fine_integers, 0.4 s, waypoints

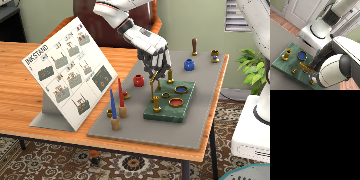R 487 72 870, -3 0 -100, -99 -13 3, 4, tips 21 53 176, 33 78 178, 9 78 178, -14 61 80, -31 59 72. Camera -6 1199 1513, 40 -77 -50, -91 -41 -8
48652,7181,86983,23437,-20622,-369,367,2130,5307,17621,3326,7811,17811,913,7796,17793,-1431,6126,7968,-3101,5914,7211

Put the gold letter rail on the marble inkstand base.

48662,7204,85871,23441,-20625,-371,0,2145,6185,17351,3254,7358,17642,853,7396,17606,-1452,6166,7936,-3031,5877,7255
